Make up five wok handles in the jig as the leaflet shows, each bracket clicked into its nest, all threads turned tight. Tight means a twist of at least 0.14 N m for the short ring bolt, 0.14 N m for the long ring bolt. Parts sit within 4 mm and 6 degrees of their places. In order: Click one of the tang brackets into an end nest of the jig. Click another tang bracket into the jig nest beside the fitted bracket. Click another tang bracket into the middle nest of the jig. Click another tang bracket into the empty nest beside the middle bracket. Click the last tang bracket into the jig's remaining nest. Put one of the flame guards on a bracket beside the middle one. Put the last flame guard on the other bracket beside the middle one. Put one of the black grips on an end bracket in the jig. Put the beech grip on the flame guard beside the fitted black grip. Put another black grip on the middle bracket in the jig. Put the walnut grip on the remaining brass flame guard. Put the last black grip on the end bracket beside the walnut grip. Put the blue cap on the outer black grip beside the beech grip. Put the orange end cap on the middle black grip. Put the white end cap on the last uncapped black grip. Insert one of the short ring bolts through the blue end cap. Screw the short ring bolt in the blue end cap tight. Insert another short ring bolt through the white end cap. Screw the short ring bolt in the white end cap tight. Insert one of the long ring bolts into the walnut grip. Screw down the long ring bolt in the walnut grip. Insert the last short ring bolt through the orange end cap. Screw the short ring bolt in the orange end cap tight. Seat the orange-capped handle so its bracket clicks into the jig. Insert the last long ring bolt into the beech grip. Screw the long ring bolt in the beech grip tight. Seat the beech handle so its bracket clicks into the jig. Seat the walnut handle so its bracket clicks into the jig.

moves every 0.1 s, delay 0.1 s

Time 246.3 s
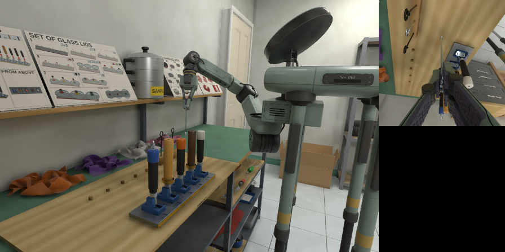C511 R498528524494591459599499483003e578516567

R518475452499486500500e474497496
R517476453499486499500e475492492
R517476454500486499500e471491490
R516477456500487499500e467494489
R515480461499489499500e474491487
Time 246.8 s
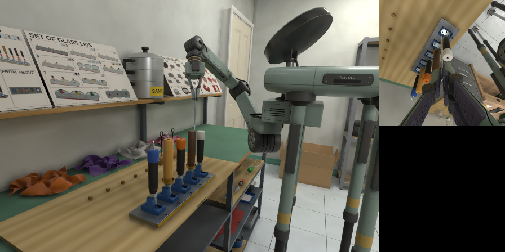C511 R507514498505591459600499510003e566511563

R511487470499491499500e483492489
R508494479499494500500e484499494
R504500489499497500500e485507500
R501504497e489509502
Re495505502
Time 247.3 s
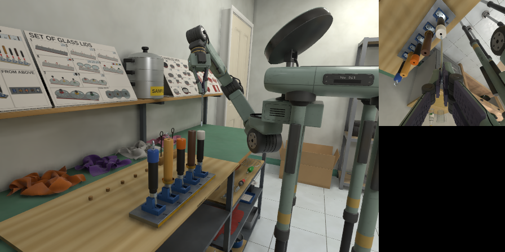C511 R512508484512591459597498524003e555510559

R500502500
hold
hold
hold
R500505500
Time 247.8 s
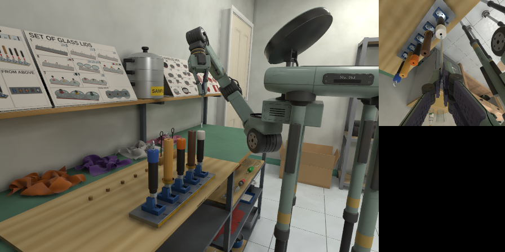C511 R512510484512590459597498524003e554511559

R500510500501500501500
R500510500
R500508500
hold
R500502500
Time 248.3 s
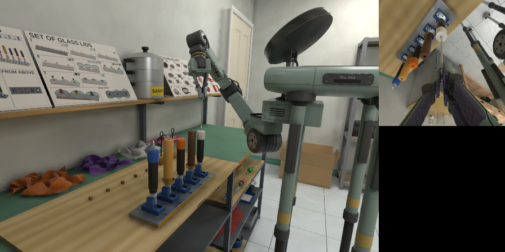C511 R512514484511591460597499524003e554513561

hold
R500500500
R500502500
R500515500
R500531500
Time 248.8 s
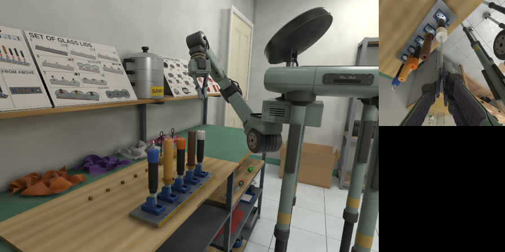C511 R512514484511591460597499524003e554513561

R500542500e502524514
R500546500e502527514
R500541501e503524512
R500536501
R500524500
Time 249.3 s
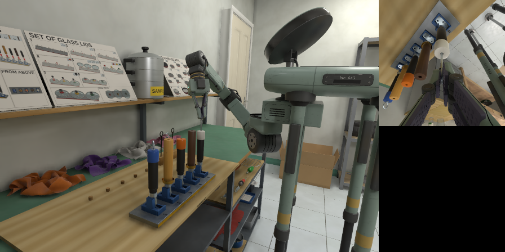C511 R512536484511591460597498524003e556525568

R500515500
R500507500
R500502500
hold
hold
hold
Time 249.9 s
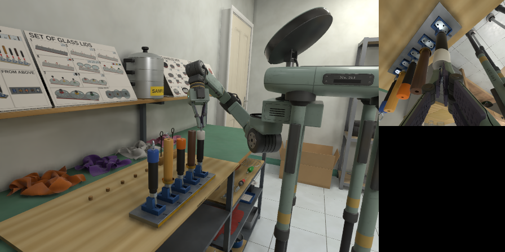C511 R512543484511591460597499524003e557529570

R500500500503496501510
R500500500507490502503
R501499499511483505500
R501499499515478507500
R500499498516475510500
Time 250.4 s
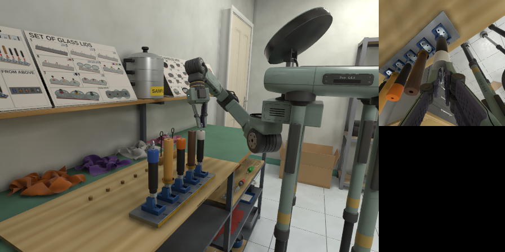C511 R512543484512596474591500542008e552526567

R500500498516473512500e477487483
R500499499513478510500
R500499499508488507500
R500500499504509504500
R500500500502530502500e522479498
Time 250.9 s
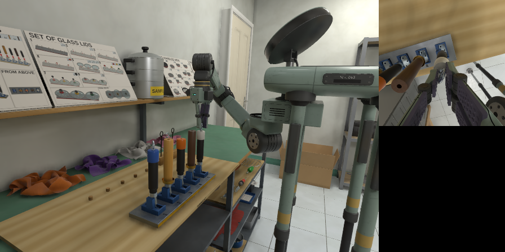C511 R512543483501600499573500569012e543519560

R500499500501540500500
R500499500500542500500
R500500500499543500500e529477494
R501500500499539500500e517488496
R500500501500524500500
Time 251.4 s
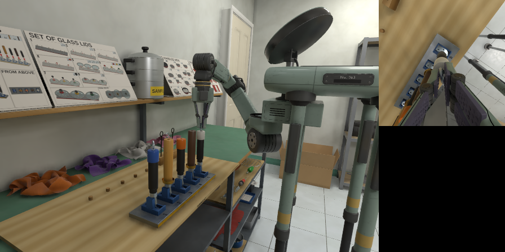C511 R513543483500600500600500499008e558506557

hold
hold
hold
R500500500500492500527e491507503
R500500500500483500500
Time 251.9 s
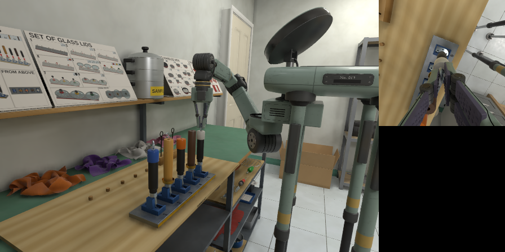C511 R512543483500600500599500487008e560504556

R500501500500473500500
R500500500500465500500
R500500499500456500500e466529505
R500500500500449500500
R499501500500448500500e474523500
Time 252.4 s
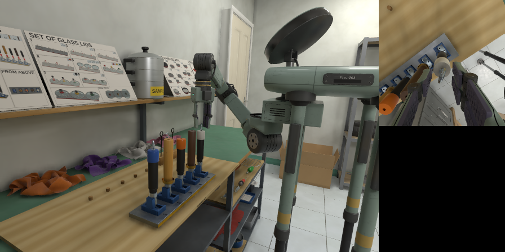C511 R513543483500600500587500550035e548515559

R500500500500447500500e490508499
R501500500501448500500e498500499
R500500500500446500500e499499498
R500500500500446500500e500500500
R500500500500447500500e500500500
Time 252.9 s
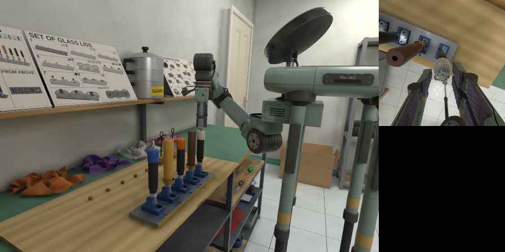C511 R512543483500600500503500600035e541521559

R500500500500447500500e500500500
R500500500500445500500e499500499
R500500500500447500500e499500499
R500500500500447500500e500500500
R500500500500446500500e500500500
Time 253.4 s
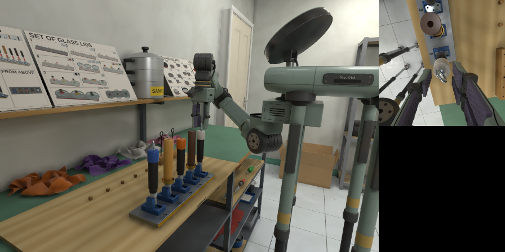C511 R512543483500600500412500547035e540521559

R500500500500447500500e499501500
R500500500500447500500e499501500
R500500500500446500500e500500500
R500500500500447500500e500500500
R500500500500447500500e503497500
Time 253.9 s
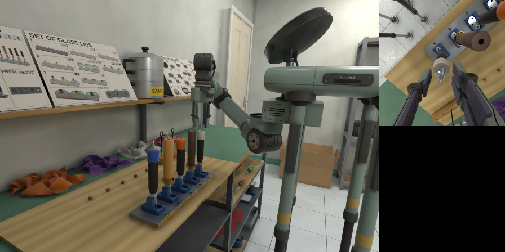C511 R512543483500600500409500459035e540522559

R500500500500446500500e505496500
R500500500500447500500e503497500
R500500500500447500500e500499499
R500500500500446500500e499500499
R500500500500446500500e499501500
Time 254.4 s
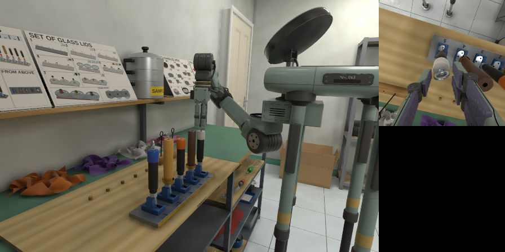C511 R512543483500600500488500401035e541521559

R500500500500447500500e496503499
R500500500500446500500e494505499
R500500500500450500500e486512498
R500500500500469500500
R500501500500489500500
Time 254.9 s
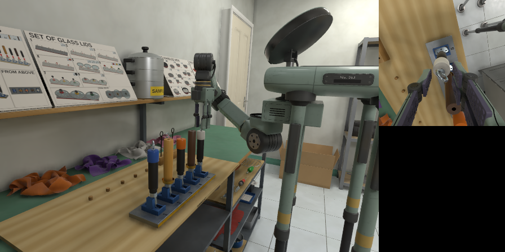C511 R512543483500600500575500434035e536525559

R500500500
hold
R500500500500501500474
hold
hold
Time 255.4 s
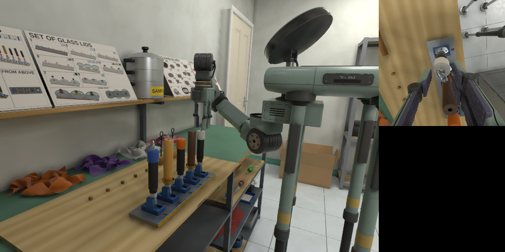C511 R512543483500600500576500435033e536525559

hold
hold
hold
hold
hold
R500500500500503500500
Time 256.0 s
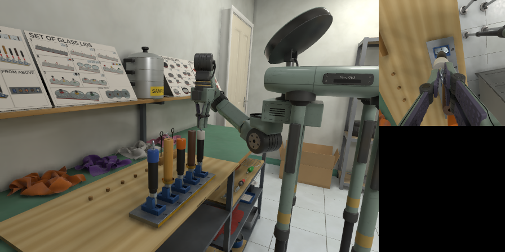C511 R513543483500600500576500435008e536525559

R500500500500521500500
R500500500500541500500e532472503
R500500500500549500500
R500499500500552500500
R500500500500552500500e525478497
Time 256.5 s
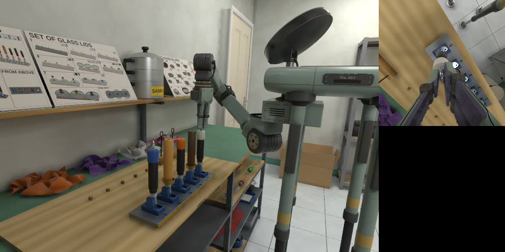C511 R513543483500600500534500406008e547516559

R500500500500551500500e510492499
R500500500500551500500e502499500
R500500500500551500500e499502501
R500500500500551500500e499502501
R500500500500550500500e499501501
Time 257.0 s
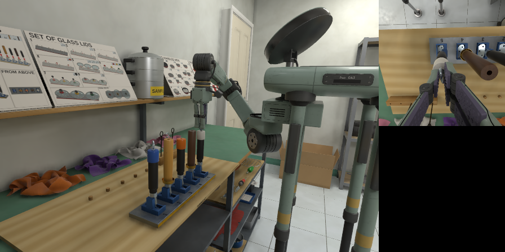C511 R512543483500600500441500420008e553510558

R500500500500550500500e499501501
R500500500500551500500e499501501
R500500500500551500500e500502501
R500500499500551500500e499502501
R500500499500551501500e499501500
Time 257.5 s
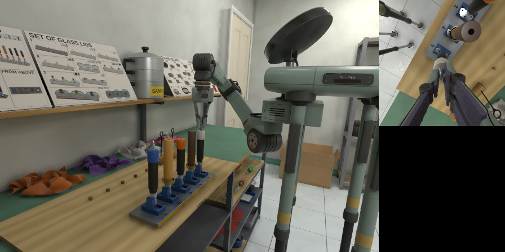C511 R512543483500600500400500504008e552511559

R500500500500551501500e500501501
R500500500500551500500e500500500
R500500500500552500500e503497499
R500500500500551500500e503497499
R500500500500551500500e501500500
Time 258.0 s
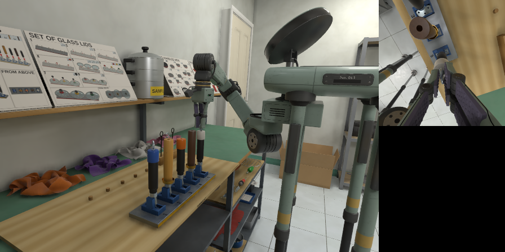C511 R512543483500600500447500585008e553510559

R500500500500551500500e499501500
R500500500500552500500e499501500
R500500500500552500500e499500501
R500500500500552500500e499501501
R500501500500551500500e499501500
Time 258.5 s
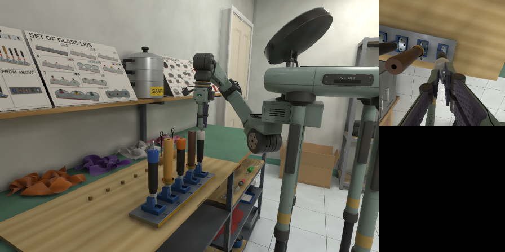C511 R512543483500600500540500592008e553510559

R500500500500552500500e499501500
R500500500500552500500e504496499
R500500500500551500500e509492498
R500500500500551500500e519484495
R499500500500548500500e519484494
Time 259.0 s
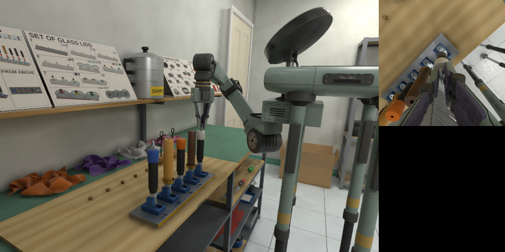C511 R513543483500600500598500518008e555509558

R500500500500529500500
R500500500500510500500e502499500
hold
hold
R500500500500492500527
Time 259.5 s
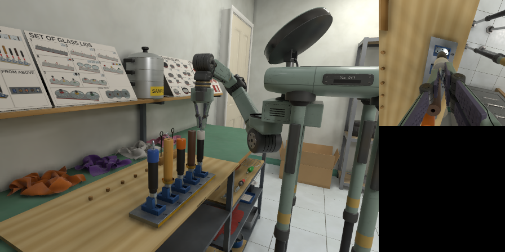C511 R513543483500600500596500472008e560505557

R499500500500483500500
R499500500500473500500
R500500500500464500500e473523507
R500500500500456500500
R500500499500449500500
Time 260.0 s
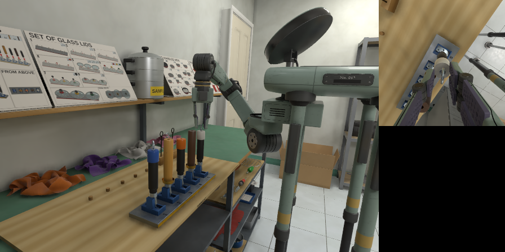C511 R512543483500600500599500511029e552512559

R500500499500446500500e473524500
R500501500500446500500e487512499
R500500500500445500500e496503499
R500500500500446500500e500500500
R500500500500446500500e502498500
